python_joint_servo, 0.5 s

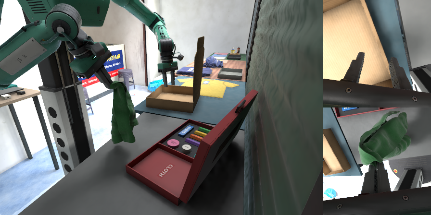R joints -7 24 -6 133 50 -100 42, 379 -184 285, 12 48 -87, -13 -86 -50, 2. L joints 26 62 -67 120 42 -68 35, 396 293 160, 13 -5 -99, -42 -91 -1, 45. Torso joints 902. Base. Camera 779 -627 448, -39 83 -40, 91 42 -1
right.servo_j([-0.114, 0.422, -0.113, 2.320, 0.879, -1.741, 0.731])
right.gripper.move(0.002)
left.servo_j([0.448, 1.075, -1.161, 2.093, 0.740, -1.194, 0.603])
left.gripper.move(0.045)
torso.move(0.902)
base.move(0.000, 0.000, 0.000)

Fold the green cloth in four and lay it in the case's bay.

right.servo_j([0.005, 0.251, -0.400, 2.385, 0.693, -1.774, 0.999])
right.gripper.move(0.000)
left.servo_j([0.448, 1.075, -1.161, 2.094, 0.740, -1.194, 0.604])
